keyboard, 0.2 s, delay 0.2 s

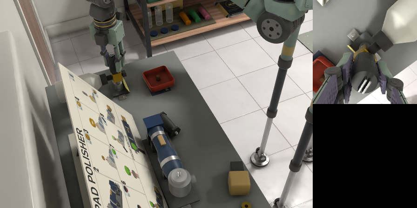R -189 761 886, 0 100 0, -92 0 39, 33. Camera 884, -5 74 68, 100 7 0

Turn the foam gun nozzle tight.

> q2 z10
